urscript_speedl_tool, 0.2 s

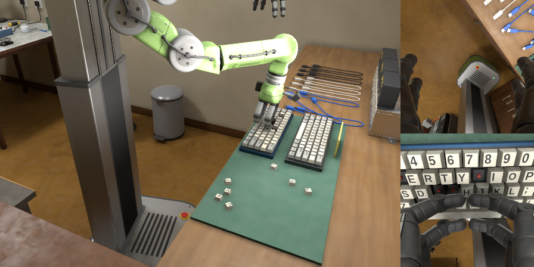R 214 537 953, -12 99 5, -43 -1 -90, 3, tips 18 -9 131, 18 9 130, -18 9 130, -18 -9 130. L 277 263 1387, 0 100 0, 39 0 -92, 126, tips 18 74 147, 18 -74 147, -18 -74 147, -18 74 147. Base. Camera 1378, 0 52 85, 100 0 0

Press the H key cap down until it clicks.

speedl(in_tool([0.002, 0.000, -0.011, 0.02, -0.02, 0.00]), a=5) # right
rq_move(255) # right
set_thumb([0.000, 0.004, 0.001]) # right
set_index([0.000, 0.001, 0.009]) # right
set_middle([0.000, 0.014, 0.005]) # right
set_ring([0.000, -0.014, 0.005]) # right
speedl(in_tool([0.002, 0.001, 0.001, 0.00, 0.00, 0.00]), a=5) # left
rq_move(0) # left
set_thumb([0.000, 0.000, 0.000]) # left
set_index([0.000, 0.000, 0.000]) # left
set_middle([0.000, 0.000, 0.000]) # left
set_ring([0.000, 0.000, 0.000]) # left
set_base([0.000, 0.000, 0.00])
